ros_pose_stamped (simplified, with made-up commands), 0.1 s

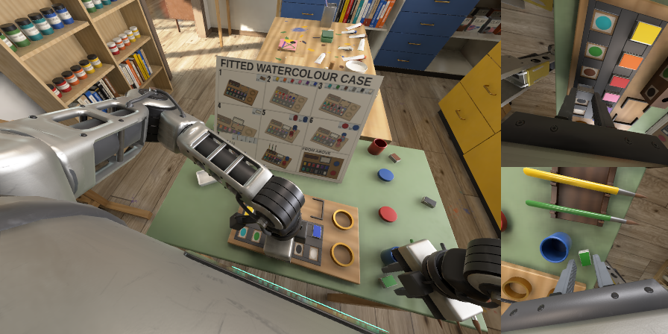R 236 -266 35, 0 0 -100, -81 -59 0, 32. L 228 -20 46, 1 -21 -98, 100 6 0, 29. Base. Head 20 56. Camera 107 24 509, 53 19 -83, 34 -94 0
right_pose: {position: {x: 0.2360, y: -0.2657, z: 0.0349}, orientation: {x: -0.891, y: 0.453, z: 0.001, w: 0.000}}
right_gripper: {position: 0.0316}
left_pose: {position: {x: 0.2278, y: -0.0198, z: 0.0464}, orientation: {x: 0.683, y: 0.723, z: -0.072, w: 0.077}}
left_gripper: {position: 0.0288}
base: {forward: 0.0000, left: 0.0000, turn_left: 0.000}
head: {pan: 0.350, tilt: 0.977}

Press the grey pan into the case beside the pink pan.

right_pose: {position: {x: 0.2347, y: -0.2651, z: 0.0229}, orientation: {x: -0.889, y: 0.458, z: 0.001, w: 0.000}}
left_pose: {position: {x: 0.2278, y: -0.0198, z: 0.0384}, orientation: {x: 0.683, y: 0.723, z: -0.072, w: 0.077}}
left_gripper: {position: 0.0004}
head: {pan: 0.347, tilt: 0.976}
